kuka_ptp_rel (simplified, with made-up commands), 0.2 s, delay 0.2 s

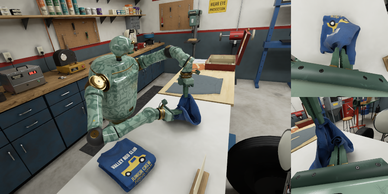R joints 55 46 -57 116 -145 25 11, 578 -60 133, 61 77 -21, 79 -62 1, 3. L joints 125 8 -107 69 147 -102 127, 587 29 204, 0 -1 -100, 63 -78 1, 5. Torso joints 238. Base. Camera 790 -806 631, -46 77 -45, 88 47 -8

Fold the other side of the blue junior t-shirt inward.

R: PTP_REL {A1 2.59, A2 1.52, A3 -1.22, A4 0.56, A5 1.86, A6 0.56, A7 -1.57}
R: GRIP(0.0)
L: PTP_REL {A1 0.21, A2 0.89, A3 1.00, A4 -0.33, A5 0.80, A6 -2.53, A7 -3.90}
L: GRIP(0.0)
